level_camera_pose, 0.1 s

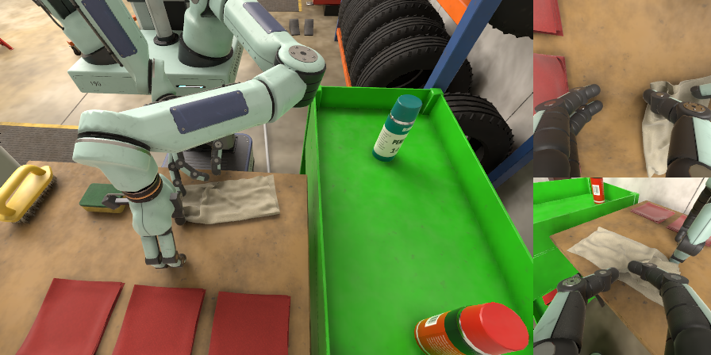R -156 507 403, 51 54 -67, -79 0 -61, 44, tips 0 -16 177, 15 18 178, -15 82 181. L -208 522 231, 0 100 -4, -6 4 100, 69, tips 0 46 177, 15 -45 178, -15 -45 178. Camera 1345, -2 80 60, 100 2 0
R461627351551554433421500439044t500500500i500500500m500500500 L448630308500600496494504600069t500500500i500500500m500500500

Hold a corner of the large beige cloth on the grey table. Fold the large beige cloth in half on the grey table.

R461628350551554433421500439043 L448631308500600496494504600070t500501500
